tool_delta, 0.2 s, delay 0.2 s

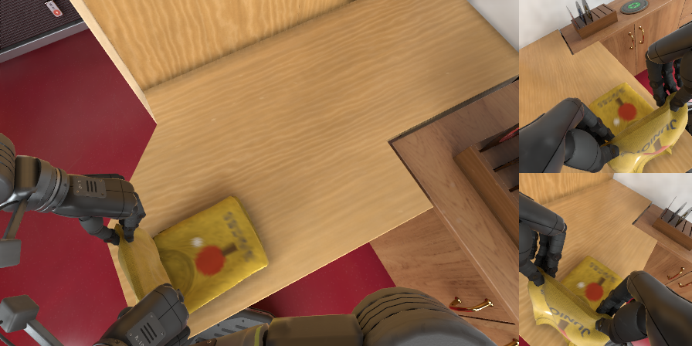R -181 514 -24, -33 94 9, 76 21 61, 1, tips 13 36 125, 20 52 126, 4 52 126, -13 48 122, -28 49 109. L -238 514 80, -9 94 -33, -92 -21 -34, 1, tips 18 -34 125, 21 -51 126, 3 -49 125, -12 -47 121, -28 -49 109. Base. Camera 1532, -3 94 34, 100 3 0

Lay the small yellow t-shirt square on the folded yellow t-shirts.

R493527508506500503499t506534485i499482492m500490495r500498499l500500500 L493473508493500498499t501466485i498519491m502508496r500500501l500500500 B500500500
